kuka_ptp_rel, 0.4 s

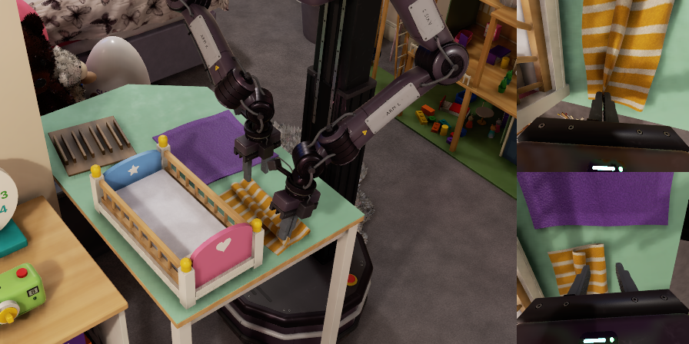R joints 32 3 -94 72 -58 -51 55, 233 73 793, 0 0 -100, -100 0 0, 45. L joints -30 24 -10 95 -13 -46 -56, 298 268 772, 25 0 -97, -97 0 -25, 3. Torso joints 916. Base. Camera 1088 1102 1964, -48 -58 -66, -79 62 4

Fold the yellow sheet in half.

L: PTP_REL {A1 1.17, A2 0.27, A3 -1.86, A4 -1.84, A5 3.76, A6 3.47, A7 -1.48}
L: GRIP(24.8)
